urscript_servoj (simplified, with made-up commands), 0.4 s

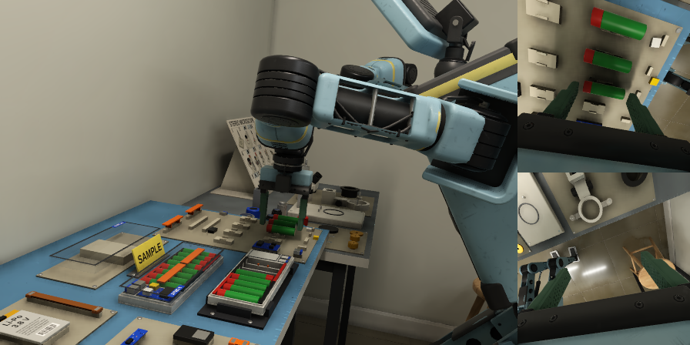R joints 133 -4 76 115 73 98 67, 305 -546 205, 0 0 -100, 0 -100 0, 110. L joints 133 38 -111 120 -89 74 0, 431 152 37, 0 0 -100, -98 -18 0, 75. Torso joints 354. Base. Camera 80 1151 341, 38 -91 -18, -91 -40 9
right: servoj([2.3181, -0.0738, 1.3216, 2.0030, 1.2662, 1.7164, 1.1641])
right: rq_move(0)
left: servoj([2.3137, 0.6709, -1.9292, 2.0932, -1.5451, 1.2939, 0.0000])
left: rq_move(81)
set_torso([0.354])
set_base([0.000, 0.000, 0.0000])

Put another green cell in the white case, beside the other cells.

left: servoj([2.3105, 0.6694, -1.9338, 2.0921, -1.5503, 1.2891, 0.0015])
left: rq_move(118)
set_base([0.000, 0.000, -0.0001])
